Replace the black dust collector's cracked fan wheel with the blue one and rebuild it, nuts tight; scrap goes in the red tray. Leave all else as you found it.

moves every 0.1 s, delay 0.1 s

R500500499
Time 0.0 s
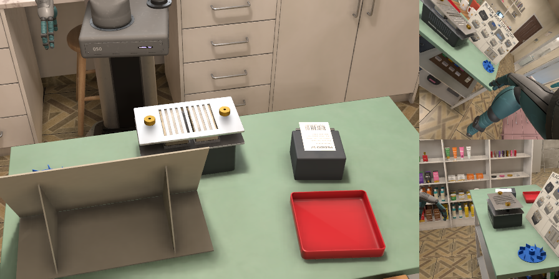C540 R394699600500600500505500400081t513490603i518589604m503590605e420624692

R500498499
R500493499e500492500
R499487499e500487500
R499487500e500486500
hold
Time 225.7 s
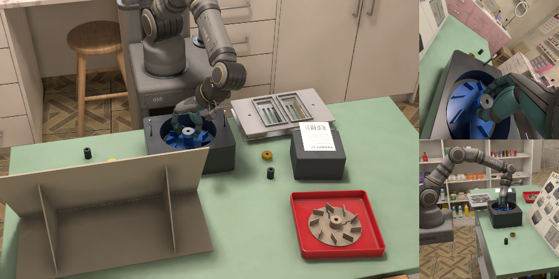C540 R489727527501600500406501535032t512515604i520560606m505561606e490654589

R500499500500420501500t501498500
R501499500500419501500
R501499501500419500500t500501500
R501500502500419500500
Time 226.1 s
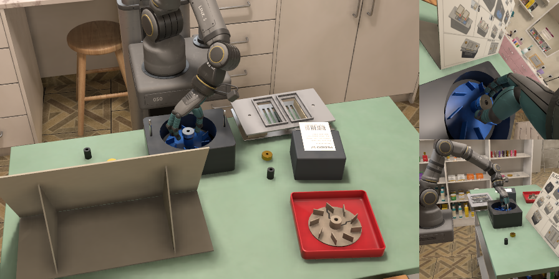C540 R489727527500600500408500461040t512512604i520565606m505565606e484643603

R500500502500428500500t500501500
R500499502499442500500
R499499500499456500500
R499499500499464500500
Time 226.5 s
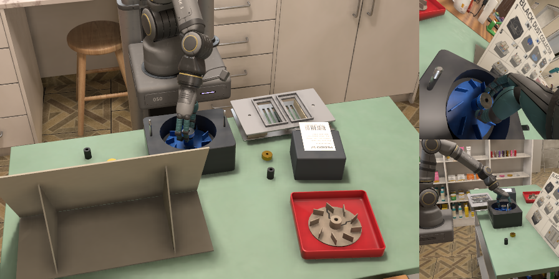C540 R489727527500600501471501404039t512513604i520565606m505565606e474638615

R499500499500467500500
R499499499500469500500
R499499498499470500500
R499499498499471500500
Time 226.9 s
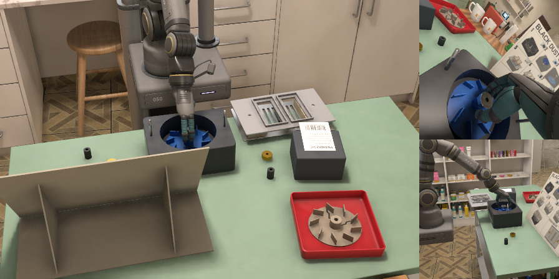C540 R489727528500600501506501400039t512513604i520565606m505565606e472637617

R499499498499472500500
R500499499500472500500
R500499499500471499500
R501499499500459499500
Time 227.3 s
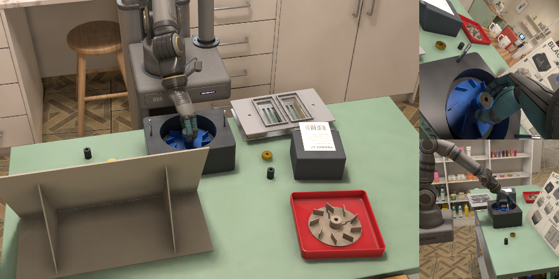C540 R489727528499600501536501407039t512513604i520565606m505565606e470637616

R501499498499444499500
R501499498499431499500
R500499498499424498500
R499499499500421499500
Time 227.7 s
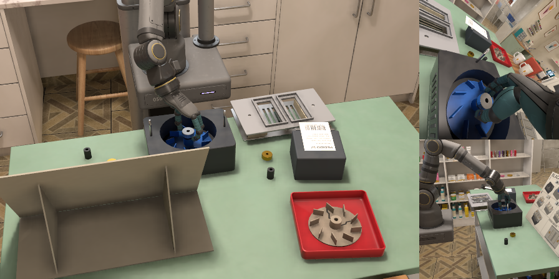C540 R489727527499600500582501443039t512513604i520565606m505565606e469639608

R499500500500419499500
R498501501501419500500
R498501501501419500500
R498501500501419500500
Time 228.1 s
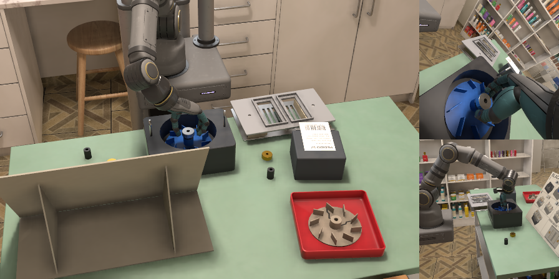C540 R489727527500600499596500527039t512513604i520565606m505565606e466647591

R498500500501420500500
R499500500501437501500
R499500500501461501500
hold
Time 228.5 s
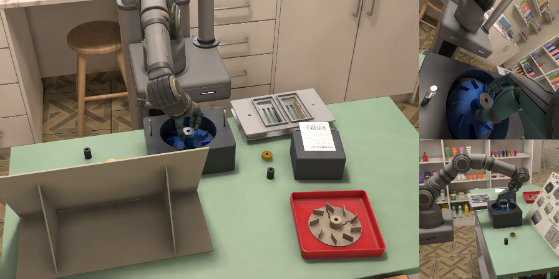C540 R489727527501600500552500585039t512513604i520565606m505565606e469659578

hold
hold
hold
Rt500504500i500496500m500495500
R499500500500502500500t500509500i500490500m500494500
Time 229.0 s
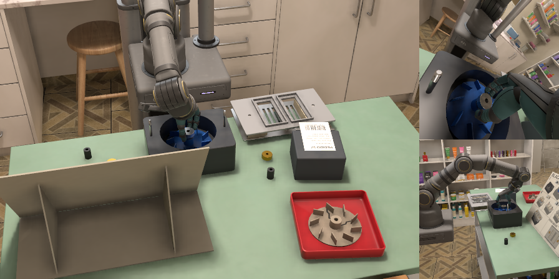C540 R489727527500600500539500592039t512513604i520565606m505565606e470661576

R499500500500503500500t500510500i500494500m500494500
R499500500500505500500t500504500i500494500m500494500
R500500500500512500500t501504499i500496499m500497499
R500500500500522500500t502516495i499490497m500492496
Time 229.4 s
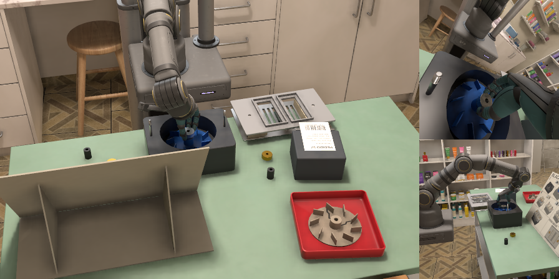C540 R489727527500600500540500592028t512519605i520559606m505560606e470661577

R500500500499541500500t503528490i498485495m499487494
R500499499499559500500t504531488i498484495m499485494
R500499500500572500500t504531488i498483495e491465537
R500499499500578500500
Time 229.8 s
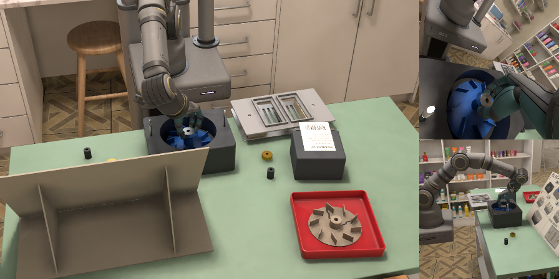C540 R489727527500600499571501570024t512521604i520557605m505558605e467656581

R500499499500580499500
R499499499500581499500
R499499499500581499500
R499499499500579500500
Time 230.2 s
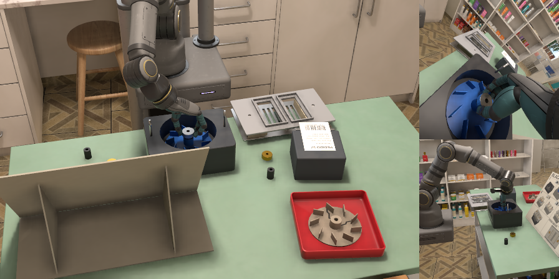C540 R489727527499600500600501503024t513520604i521556605m505557605e466644596

R499499500500569500500
R499499500499557500500
R498499500499548500500
R498500500499543500500
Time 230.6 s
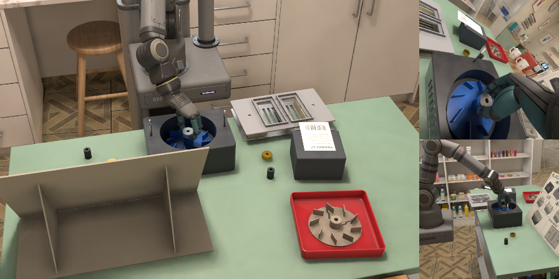C540 R489727527500600501564501423024t512520604i521557605m504557605e469638611

R499499499499537500500
R499499499499532500500
R500499499499529500500
R500499499500528500500
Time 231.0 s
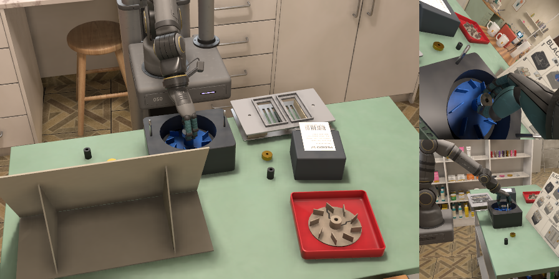C540 R489727527500600501525501403024t513521604i521557606m504558605e471637617

R499499499500528500500
R499500499500532501500i497482494
R499499499500541502500
R499499498499552502500
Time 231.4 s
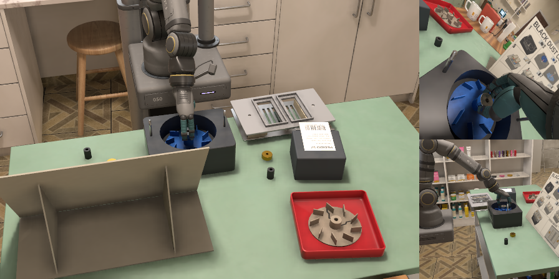C540 R489727528502600501498501400024t512521604i521557606m504558605e472637617

R498499498499563502500
R498499498499571502500
R498499499500577502500
R498499499500580502500
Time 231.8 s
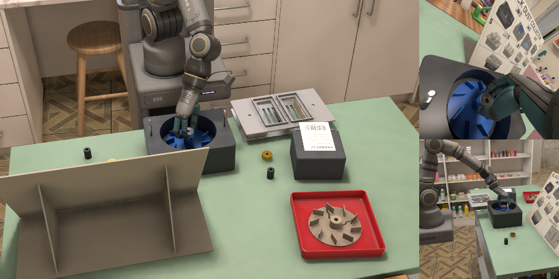C540 R489727527502600500437501423024t512521604i521557606m504558605e478639611

R499499499501581502500
R499499500501581501500
R499499500501581501500t504529488i497484494m501487495
R499499500501580501500
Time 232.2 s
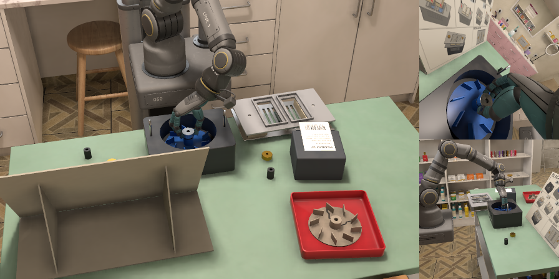C540 R489727527501600499400501500024t512521604i521557606m504558605e488647596

R499499500501563501500t504528489
R499499500501539501500t505530488i497483494
hold
R500499500501506500500
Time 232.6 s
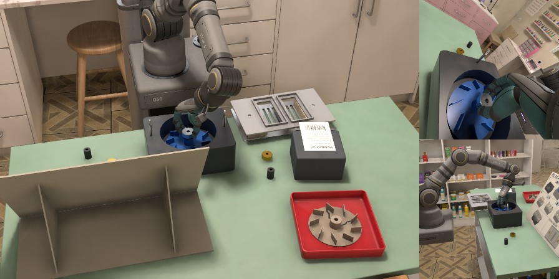C540 R489727527500600499426501567024t512520604i520557605m506558605e491658585

hold
Rt505531487m499486495
hold
Rt503521494i498489497m499491497
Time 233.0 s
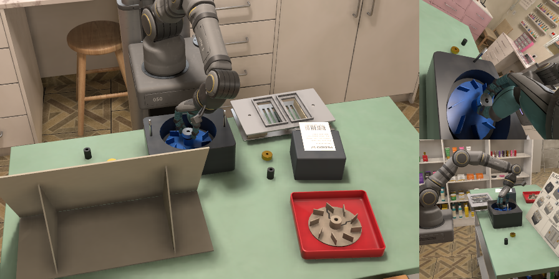C540 R489727527500600500429500571024t512520604i520557605m506558605e491659583

R499499500500499500500t501505499i500497499m500498499
R499499500500495500500t500499500i500501500m500501500
R499499500500485500500t500499500i500501500m501501500
R499499500500471500500t500498500i500502500m501502500
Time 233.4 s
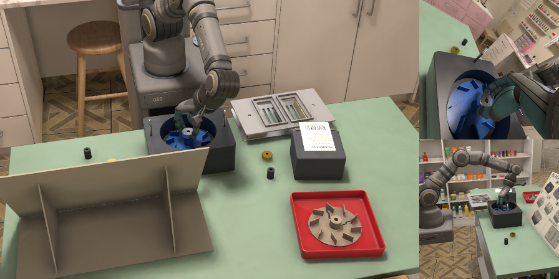C540 R489727527500600500428500570027t512519605i520558606m505559605e491659584

R500499500500452500500t500498500i500502500m501502500
R499500500500436500500t500494500i500506500m500507500
R500499500500425500500m499506500
R500499500500421500500t500497500m499503500
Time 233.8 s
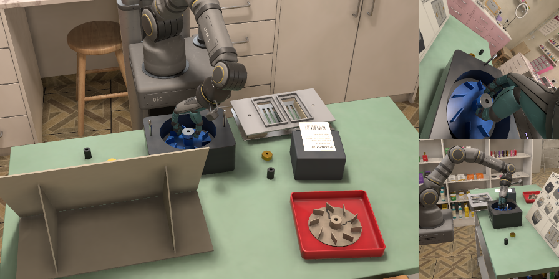C540 R489727527500600500406500533033t513516605i520561606m506562606e491652590

R500499500500419501500
R501500501500419501500
R501500501500419500500
R501500502500423500500
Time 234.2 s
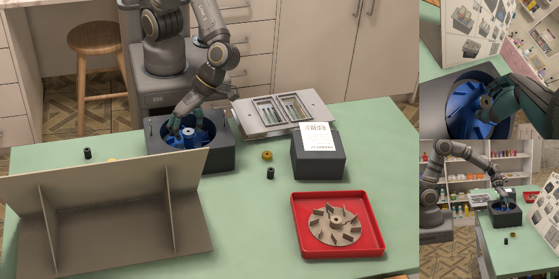C540 R489727527500600500414500449040t513513605i520565606m505565606e483642605

R500499501499436500500
R500499501499451500500
R499499500499461500500
R499500500500466499500
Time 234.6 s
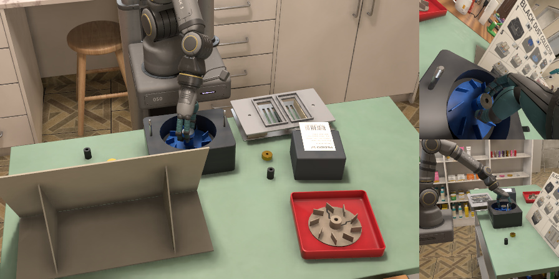C540 R489727527500600501472500404040t513513605i520565606m505565606e474637615

R499500500500468499500
R499499499500470500500
R499499498499471500500
R498499498499471500500
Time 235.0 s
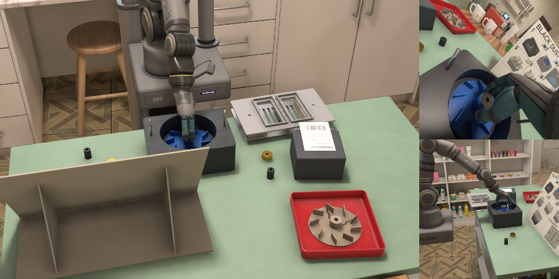C540 R489727528500600501507501400040t513513605i520565606m505565606e471637617

R499499498499472500500
R500499498499472500500
R501499499499465499500
R501499499500450499500
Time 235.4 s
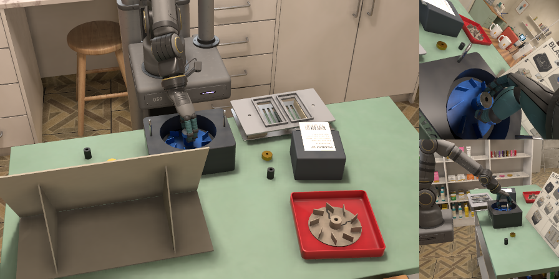C540 R489727527499600501537501407040t513513605i520565606m505565606e470637615

R501499498500436499500
R500498498499426499500
R499499499499421499500
R499500500500420499500
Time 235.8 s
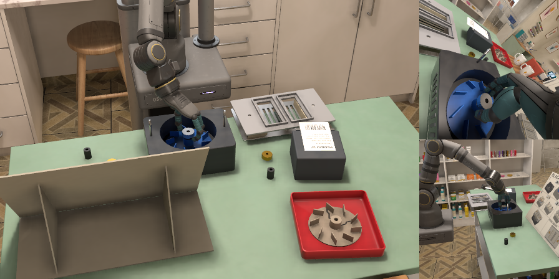C540 R489727527499600501583501445040t513513605i520565606m505565606e468640606

R498500500501419499500
R498501500501419500500
R498501500501419500500
R498501501501419501500
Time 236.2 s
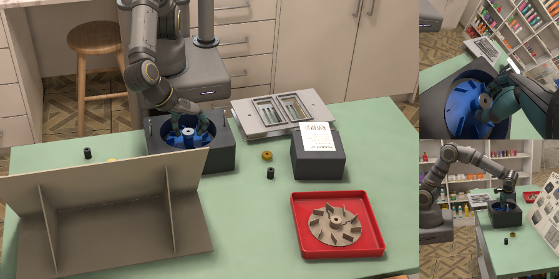C540 R489727527500600499596500530040t513513605i520565606m505565606e466649588

R498500500501429501500
R498500500501451501500
hold
hold
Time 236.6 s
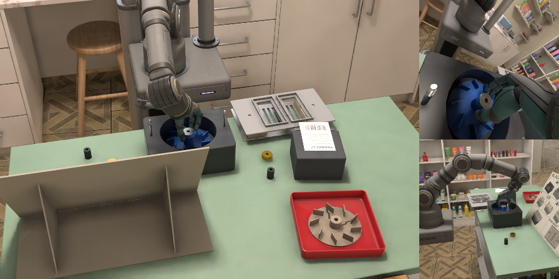C540 R489727527501600500546500589040t513513605i520565606m505565606e469660577

hold
hold
R500500500500501500500t500503500i500498500m500498500
R500500500500502500500t500506500i500494500m500492500
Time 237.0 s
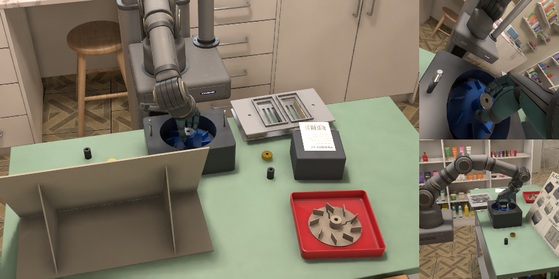C540 R489727527500600500539500592040t513513605i520565606m505565606e470661576

R500500500500503500500t500506500m500494500
R499499500500504500500t500505500i500494500m500494500
R499499500500511500500t500505500i500494500m500499500
R499500500500522500500t500505499i500496499m500496499
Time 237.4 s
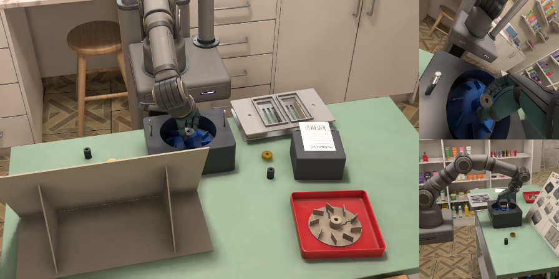C540 R489727527500600500542500591028t513518605i520559606m505559606e470661577

R500500500500541500500t502517495i499491497m499490496
R500500500500559500500t504527490i498487496m499485494
R500499500500572500500t503522493i498490497m499489496e491465537
R500499499500579500500t503522493i498489497m500488496
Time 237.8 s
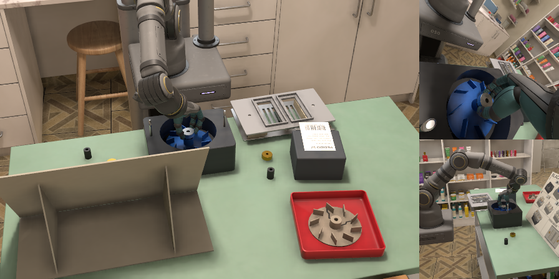C540 R489727527500600500577500563025t513520604i520557605m505558605e467656580

R500499499500581500500t503525491i498487496m500487495
R499499499500581499500t503529490i498486496m500486495
R499499499500581499500t503532487i498485495m500485494
R499499500499579500500
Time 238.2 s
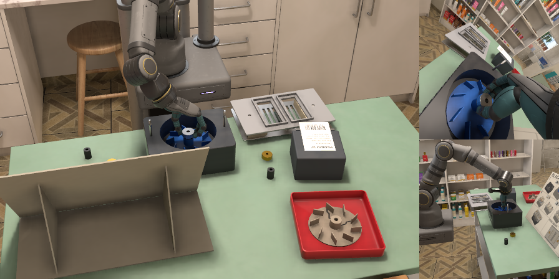C540 R489727527500600500598500480024t513520604i520557605m505557605e466645595

R499499500499569500500
R499499500499557500500
R499499500500548500500
R499499500500542500500
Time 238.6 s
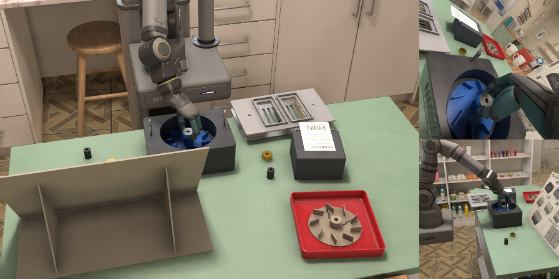C540 R489727527500600501558501419024t512521604i521557605m506558605e469638611

R499499500499537500500
R499499499499532500500
R500499499499528500500
R500499499500527500500
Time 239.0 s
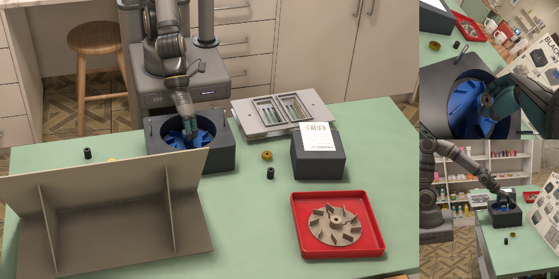C540 R489727527500600501521501402024t512521604i521558605m506558605e471637616

R500499499500527501500
R500499499500530501500t505530488i497484495m498483493
R499499499500540502500
R499499498499550502500
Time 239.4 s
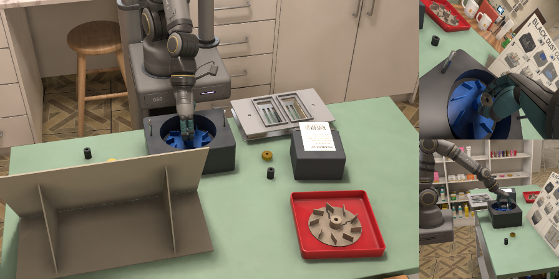C540 R489728528501600501494501400024t512522604i521558605m506559605e472637617

R499499498499561502500
R498499498499570502500
R498499498499577502500
R499499499500580502500
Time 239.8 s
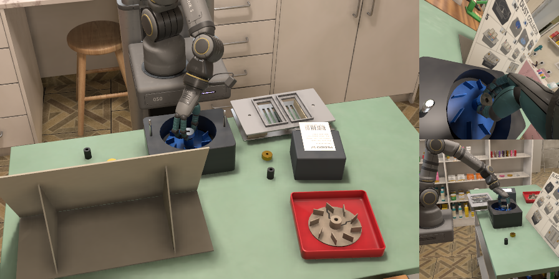C540 R489728527502600500430502428024t513521604i521557605m505557605e478639611

R499499499501581502500
R499499499501581501500
R499499500501581501500
R499499500501580501500
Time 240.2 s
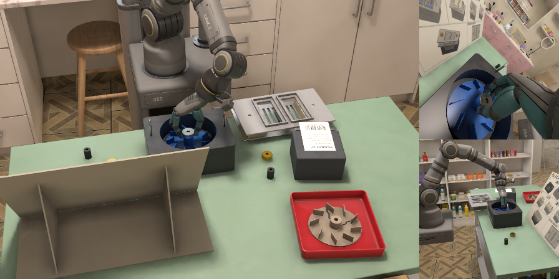C540 R489728527501600499400501509024t513521604i520557605m504557605e488647597

R499499500501565501500
R499499499502541501500
hold
R499499500t503527490i497486496m500486495
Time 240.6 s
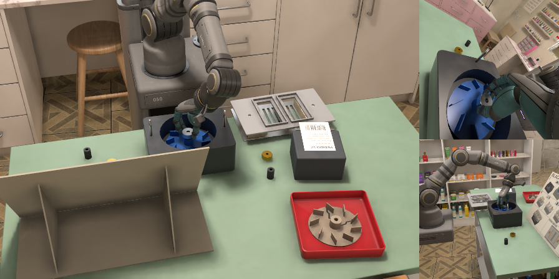C540 R489728527500600500427500568024t513521604i521557605m504557605e492658585

Rt502522493i498489497m501489496
hold
Rt501516496i499492498m500492497
R499499500500499500500t500505499i499498499m499497499
R499499499500495500500t500500499i500501500m499500500
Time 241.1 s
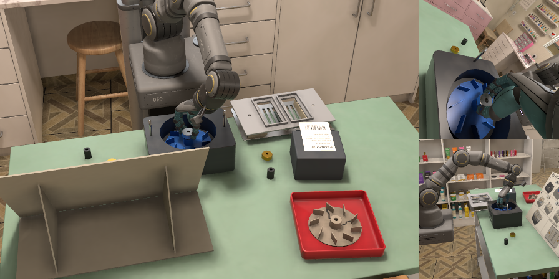C540 R489728527500600500429500571025t513520605i520557605m505557605e492659584

R500499499500486500500t500499500i500502500m500501500
R500499500500473500500t500499500i500502500m500502500
R499499500500454500500t500498500i500502500m500502500
R499499500500437500500t500494500i500505500m500506500
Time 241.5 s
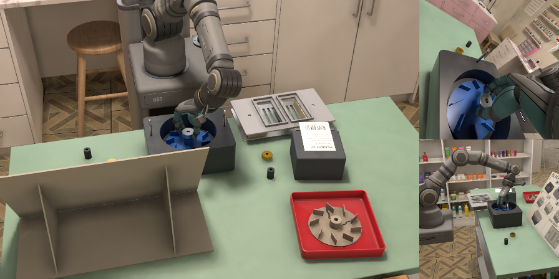C540 R489727527500600500424500565029t513518604i520560605m504559606e492657585

R500499500500426500500i500505500
R500499500500421500500t500497500
R501499500500419500500m501501499
R501500501500419500500
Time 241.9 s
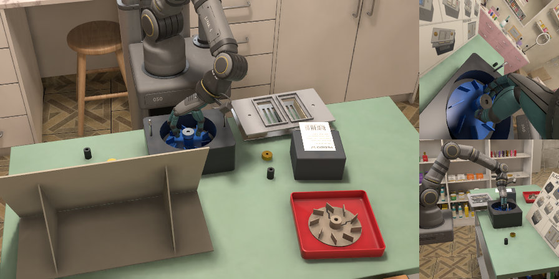C540 R489727527500600500400500493039t513513605i520565605m504565606e489647597

R501500501500419500500
R501500502499422500500
R500500502499435500500
R500499501499450500500
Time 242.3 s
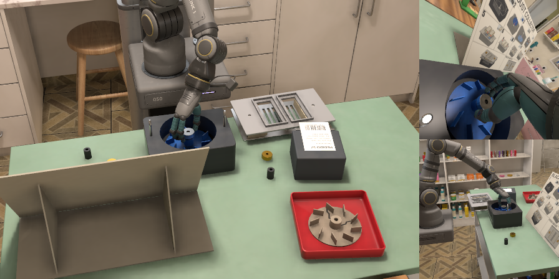C540 R489728527500600501442501419039t513513604i520565605m505565605e478639611

R500499500499461500500
R500499500500467500500
R499500500500468499500
R499499499500470500500
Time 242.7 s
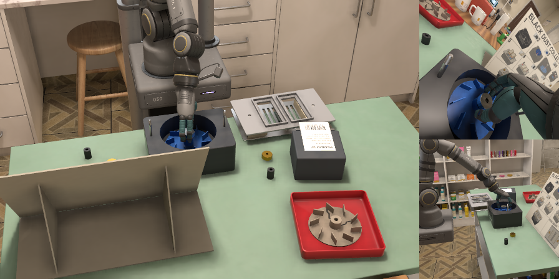C540 R489728528500600501489501401039t513513604i520565605m505565605e473637617

R498499498499471500500
R499499498499472500500
R499499498499472500500
R500499498499472499500
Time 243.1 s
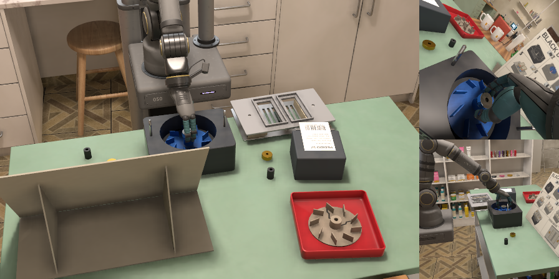C540 R489728528500600501521501402039t513513604i520565605m505565605e471637616

R500499499499469499500
R501499499500456499500
R501499499500441500500
R501499498499428499500
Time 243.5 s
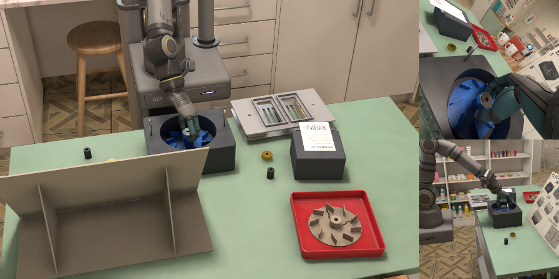C540 R489728528499600501552501415039t513513604i520565605m505565605e470638613

R500499498499422499500
R499500499500420499500
R498500500500419499500
R497501501501419500500
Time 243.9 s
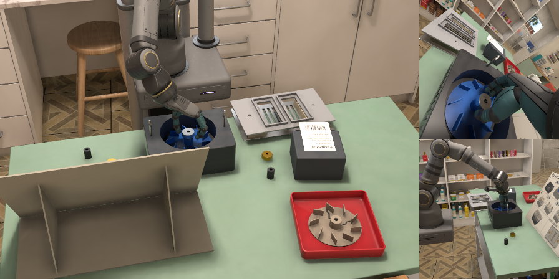C540 R490727527499600499598501479039t513513604i520565605m505565605e467643598

R497501501501419500500
R498501500501420501500
R499500500501424501500
R499500499501444501500
